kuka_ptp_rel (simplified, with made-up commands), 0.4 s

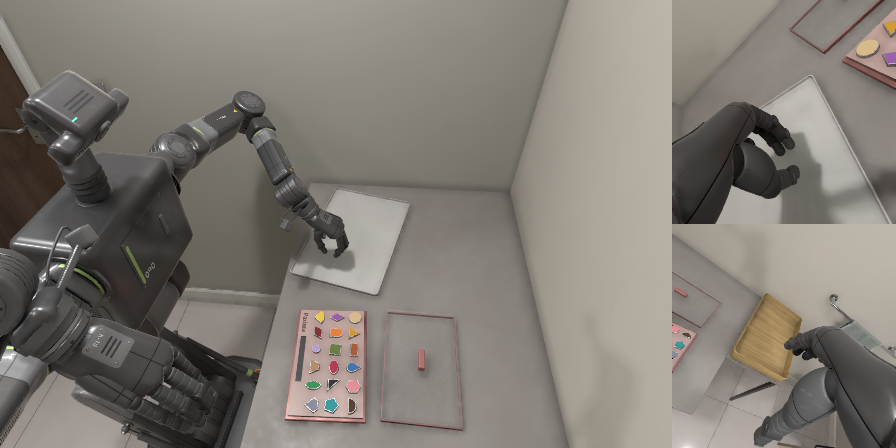R joints 125 74 -66 116 -81 110 -137, 312 -339 498, 0 0 -100, 100 0 0, 96, tips 15 -12 123, 21 106 124, 4 106 125, -13 107 122, -28 104 102. L joints 49 78 -78 129 30 -54 67, 369 298 66, 0 0 -100, -100 4 0, 19, tips 15 -30 124, 23 -64 125, 6 -63 125, -10 -41 66, -22 -39 59. Torso joints 346. Base. Camera 590 -538 1019, -17 70 -70, 98 19 -4

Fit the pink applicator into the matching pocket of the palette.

L: PTP_REL {A1 -3.96, A2 13.48, A3 -0.88, A4 -2.71, A5 1.25, A6 14.32, A7 -1.00}
